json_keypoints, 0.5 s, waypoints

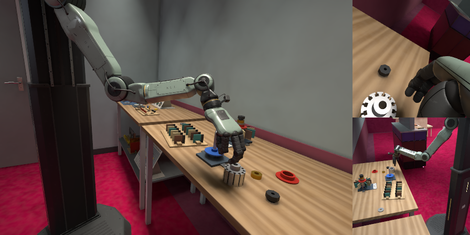R 692 293 115, 4 9 -99, 92 -40 0, 46, tips 19 23 149, 31 89 150, 8 89 150, -14 48 80. Base. Camera 923 -235 372, -66 71 -24, 73 69 6
{"arm": {"points": [687.3, 281.9, 234.1, 662.1, 306.2, 114.6, 722.8, 279.6, 114.8], "thumb": [19.3, 23.4, 148.8], "index": [30.8, 88.7, 149.7], "middle": [8.2, 88.8, 149.9], "ring": [-13.5, 48.2, 80.1]}, "base": [0.0, 0.0, 0.000]}

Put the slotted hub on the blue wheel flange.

{"arm": {"points": [707.3, 322.4, 217.0, 681.9, 345.1, 97.3, 741.8, 317.5, 97.5], "thumb": [19.6, 24.2, 148.8], "index": [30.7, 89.4, 149.9], "middle": [8.3, 89.2, 150.0], "ring": [-12.8, 48.2, 79.7]}, "base": [-0.2, 0.0, 0.000]}
